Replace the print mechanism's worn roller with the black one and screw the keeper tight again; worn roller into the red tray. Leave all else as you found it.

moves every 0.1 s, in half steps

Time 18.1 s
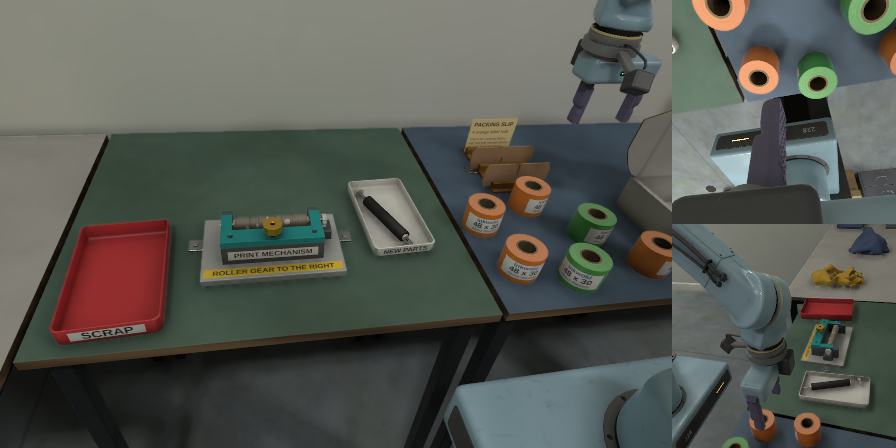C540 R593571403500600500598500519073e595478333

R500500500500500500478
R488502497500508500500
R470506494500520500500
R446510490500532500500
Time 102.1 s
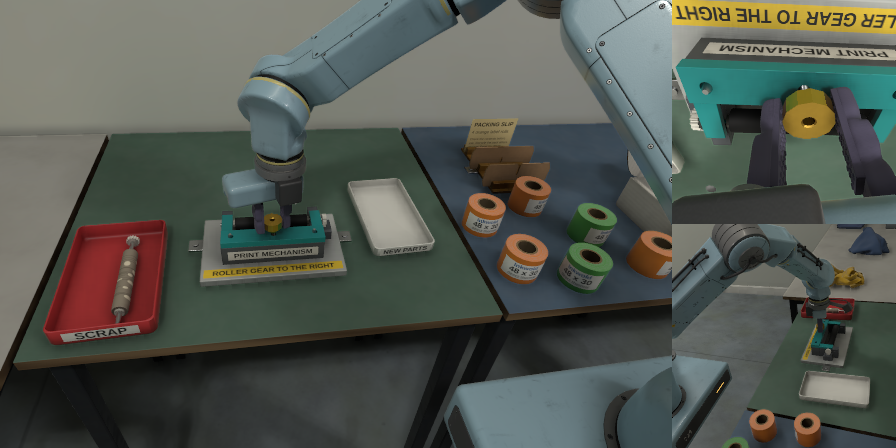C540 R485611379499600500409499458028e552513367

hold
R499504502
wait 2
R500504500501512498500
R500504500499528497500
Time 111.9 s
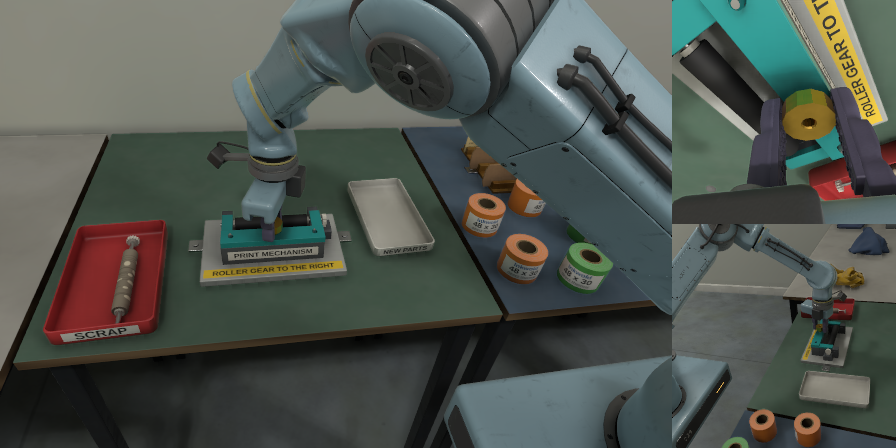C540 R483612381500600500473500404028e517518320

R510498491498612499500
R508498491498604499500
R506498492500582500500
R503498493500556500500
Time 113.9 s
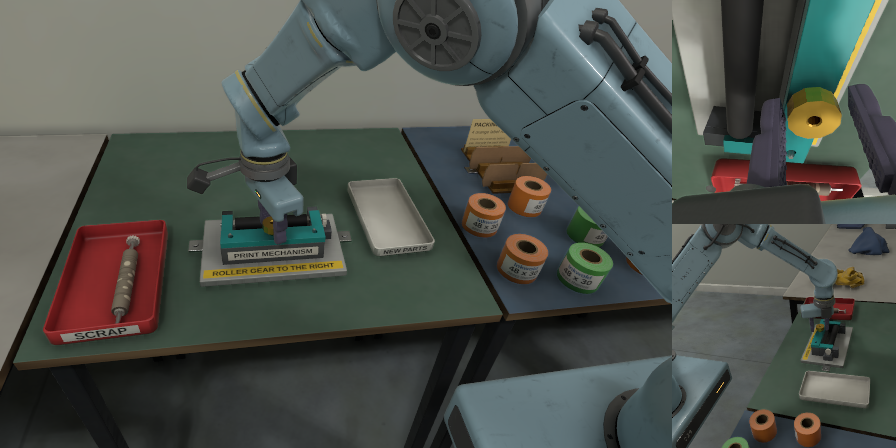C540 R479612381500600500562500421039e523514330

R490500487500388500500
R494500484498388499500
R494498482498390499500
R499500482500388500500
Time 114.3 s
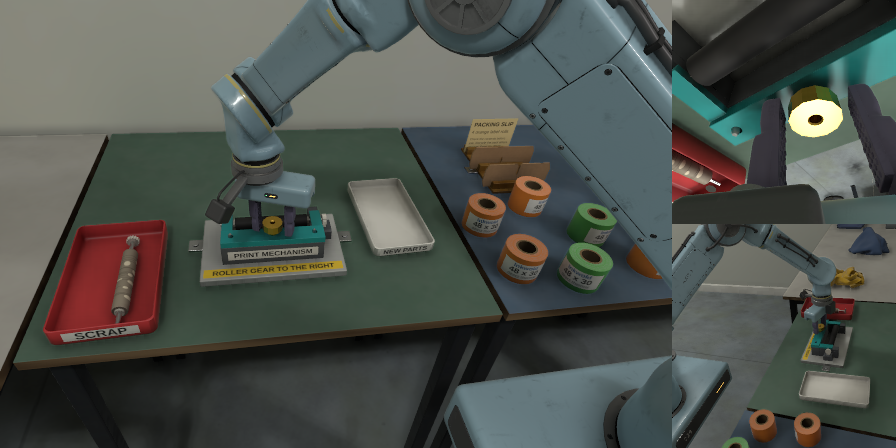C540 R477612377501600500600499493039e527512335

R503502482499388502500
R506500485499388502500
R510500487500388500500
R512500488500388500500
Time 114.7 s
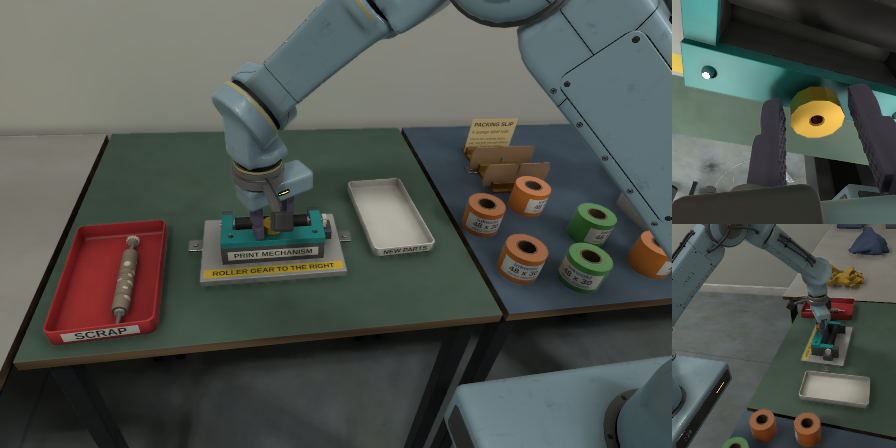C540 R478612374500600500571500570039e533509341

R515500489498388499500
R518498494498390499500
R518500499500388500500e526494526
R518500503500388500500
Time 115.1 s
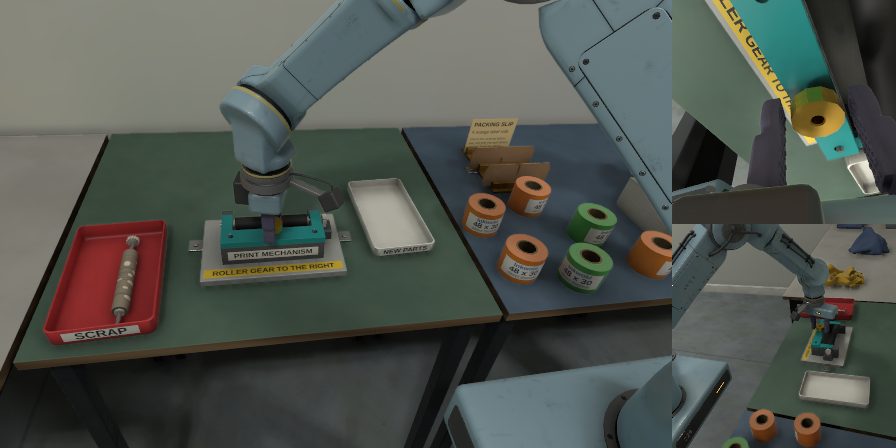C540 R482612373500600500496500600039e539508348

R517500505500388500500
R516500509497388501500
R512500512497388501500
R510502513500390500500
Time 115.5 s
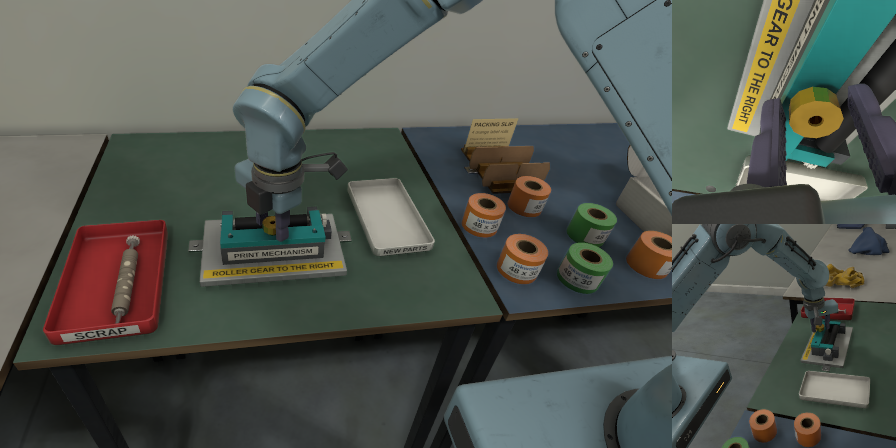C540 R485611374500600500423500564039e545508356

R509500515500388500500
R504500517498390499500
R501500518498396499500
R496500514497412501500
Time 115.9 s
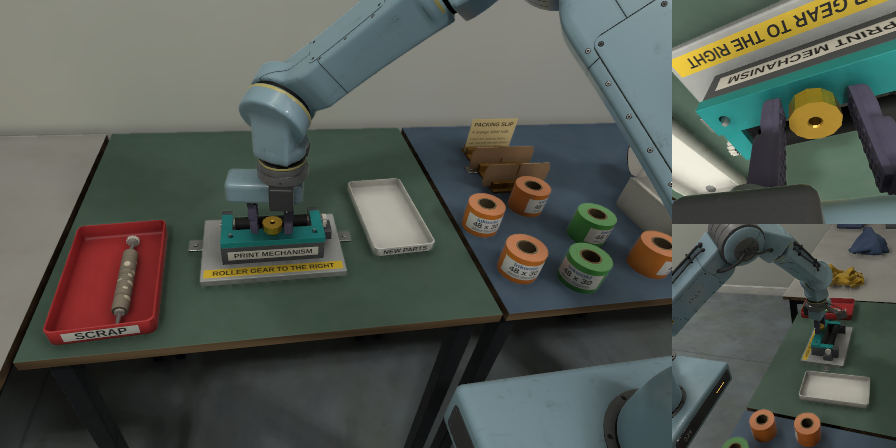C540 R486611378501600500401501488039e550511363

R494500508499434502485
R494502504500464500500
R494500498
R499500497500520500500
